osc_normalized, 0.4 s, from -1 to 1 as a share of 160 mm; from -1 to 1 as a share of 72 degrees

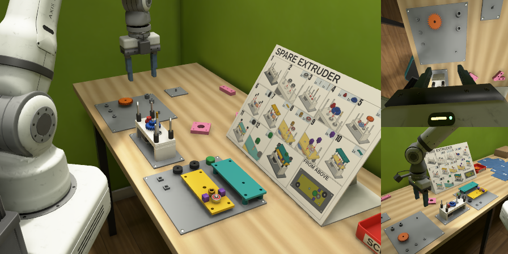R 576 -83 151, 0 -1 -100, 59 -81 0, 65. Base. Camera -485 -404 568, 87 14 -48, 16 -99 0

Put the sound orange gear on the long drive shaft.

[0.391, 0.416, -0.059, 0.002, -0.001, 0.000, -0.18, 0.000, 0.000, 0.000]
